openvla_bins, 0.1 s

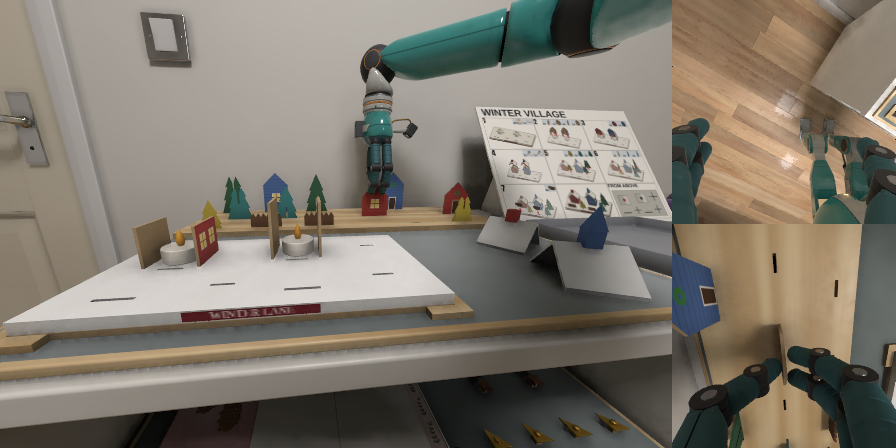R 85 -79 489, 0 98 17, 11 17 -98, 4, tips 0 -10 146, 12 11 146, -12 10 147. L -438 -85 -13, 0 97 24, 82 -14 55, 126, tips 0 75 145, 12 -74 147, -12 -74 147. Base. Head -34 14. Camera 125, 0 -97 -25

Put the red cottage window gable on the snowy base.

128 128 128 128 128 128 0 128 128 128 128 127 128 128 127 128 128 128 128 128 128 128 255 128 128 128 128 128 128 128 128 128 128 128 128 128 128
